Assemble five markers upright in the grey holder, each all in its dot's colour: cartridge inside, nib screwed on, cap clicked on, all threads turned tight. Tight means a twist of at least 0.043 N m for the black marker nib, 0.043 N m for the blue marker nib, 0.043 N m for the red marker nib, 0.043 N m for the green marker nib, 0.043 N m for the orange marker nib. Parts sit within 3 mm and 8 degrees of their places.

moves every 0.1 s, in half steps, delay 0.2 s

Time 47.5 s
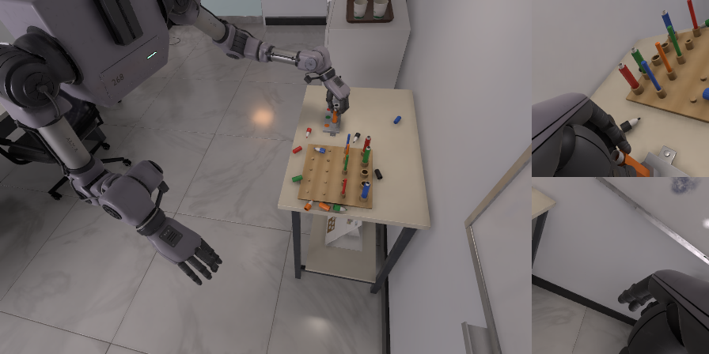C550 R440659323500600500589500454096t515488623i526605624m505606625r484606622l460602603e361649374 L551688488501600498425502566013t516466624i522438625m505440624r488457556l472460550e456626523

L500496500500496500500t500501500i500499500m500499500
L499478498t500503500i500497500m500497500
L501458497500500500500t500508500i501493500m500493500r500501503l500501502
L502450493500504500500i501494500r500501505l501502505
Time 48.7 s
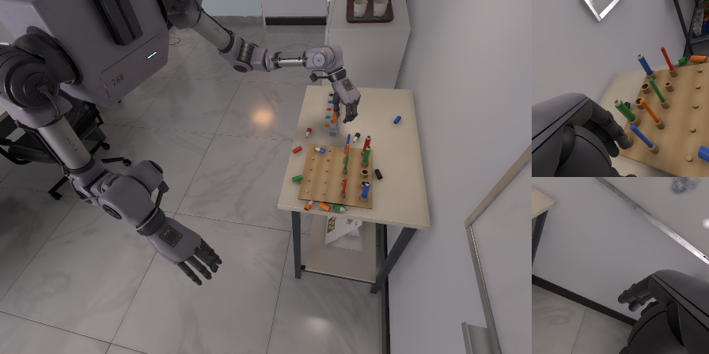C550 R441659323500600500589500454096t515488623i526605624m505606625r484606622l460602603e361649374 L553675460500600499446501584029t515475624i522431625m505431625r489460565l473462559e463632508

L506498405502530499500
L503514443501518502500
L502526473501508502500
L500520494500502500500
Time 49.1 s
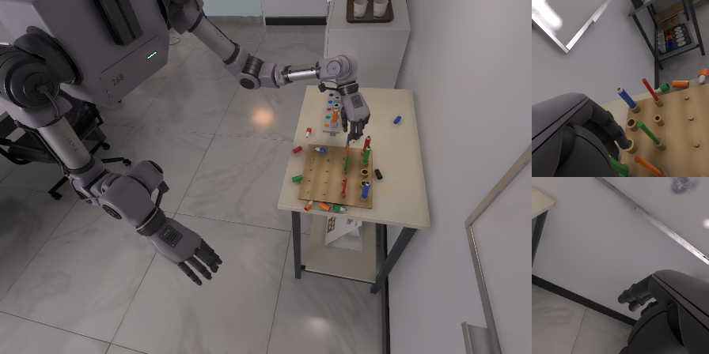C550 R441659323500600500589500454096t515488623i526605624m505606625r484606622l460602603e361649374 L555675436500600500470500595029t515475624i522431625m505431625r489460566l473462559e472634479

hold
hold
hold
hold
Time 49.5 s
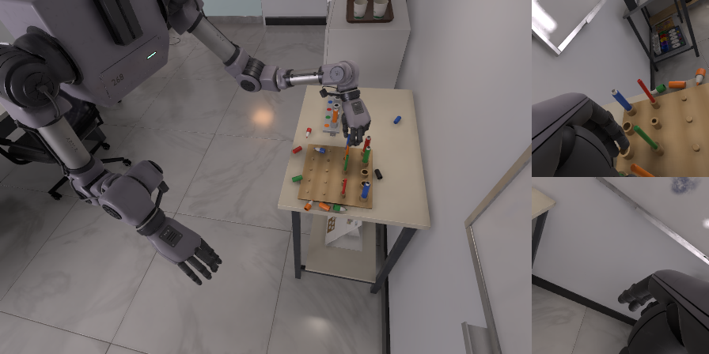C550 R440659323500600500589500454096t515488623i526605624m505606625r484606622l460602603e361649374 L554678435500600500471500596029t515475624i522431625m505431625r489460566l473462559e472634478

hold
L500516500t500498500i500502500m500503500
L498532501t500496500i500504500m500504500
L498538501t500496500
L498536501i500501500
